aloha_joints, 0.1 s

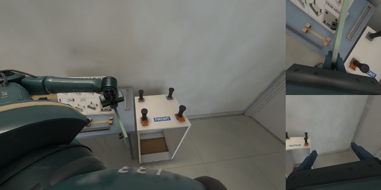R joints -32 8 81 138 110 -73 113, 245 -425 1067, 96 24 -12, 26 -89 38, 110. L joints 73 88 -85 132 -120 88 107, 343 412 920, 18 33 -93, 87 -49 0, 12. Torso joints 395. Base. Head 33 39. Camera 101 47 1334, 65 42 -63, 54 -84 0
[1.271, 1.534, -1.487, 2.303, -2.093, 1.530, 1.868, 0.11, -0.553, 0.133, 1.416, 2.401, 1.917, -1.274, 1.977, 1.00, 0.395, 0.000, 0.000, 0.000, 0.576, 0.682]

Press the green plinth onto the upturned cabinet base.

[1.281, 1.463, -1.458, 2.339, -2.095, 1.512, 1.714, 0.00, -0.552, 0.133, 1.415, 2.400, 1.917, -1.274, 1.976, 1.00, 0.395, 0.000, 0.000, 0.000, 0.575, 0.682]
